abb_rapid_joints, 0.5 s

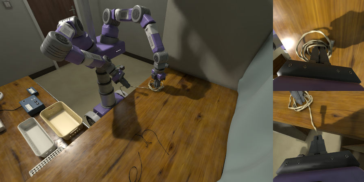R joints 43 70 30 137 6 -56 105, 402 -92 19, 61 27 -74, 40 -92 0, 4. L joints -12 76 -6 64 -20 46 -86, 563 41 13, 0 0 -100, 93 -36 0, 8. Torso joints 342. Camera 867 -599 579, -45 59 -66, 80 61 0
T_ROB_R: MoveAbsJ [42.9,70.1,29.6,137.0,5.6,-56.2,105.0], vmax, fine, tool0;
T_ROB_R: g_MoveTo 4.0;
T_ROB_L: MoveAbsJ [-11.6,76.3,-5.6,63.8,-19.8,45.5,-86.4], vmax, fine, tool0;
T_ROB_L: g_MoveTo 7.7;
Set_torso [342.5];

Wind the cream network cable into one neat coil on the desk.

T_ROB_R: MoveAbsJ [41.6,70.3,30.3,135.7,7.1,-55.7,104.8], vmax, fine, tool0;
T_ROB_R: g_MoveTo 0.4;
T_ROB_L: MoveAbsJ [-12.9,70.6,-5.0,67.3,-20.1,48.0,-87.0], vmax, fine, tool0;
T_ROB_L: g_MoveTo 8.9;
